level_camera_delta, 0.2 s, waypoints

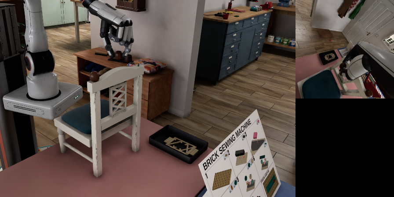R -93 305 1008, 7 100 -7, 99 -7 -9, 12, tips 21 43 176, 22 88 177, 10 63 90, -14 60 80, -31 59 72. Base. Camera 1460, 2 44 90, 100 -5 0

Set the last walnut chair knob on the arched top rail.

R538483483503500502488t501515496i502487496m500501499r499500500l500500500
